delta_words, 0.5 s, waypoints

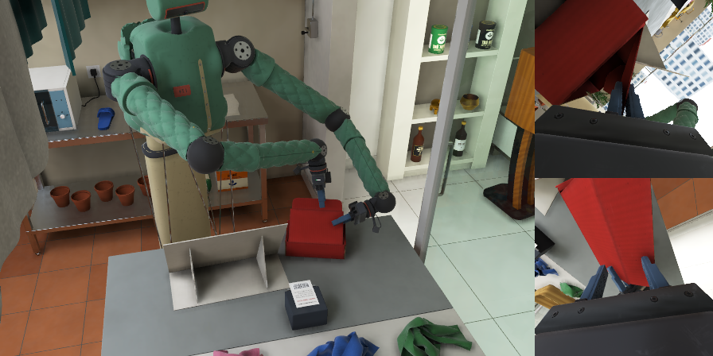R 190 1181 1622, 14 95 -28, 14 26 95, 60. L 237 1243 1560, -92 28 -26, -10 -83 -54, 8. Base. Camera 2138, -1 55 84, 100 2 0

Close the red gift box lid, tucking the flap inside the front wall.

R left 3 down 53 near 19 tipnear 10 cw 1 tipleft 1 close 1 L up 2 away 1 tipaway 0 close 1 B500500500
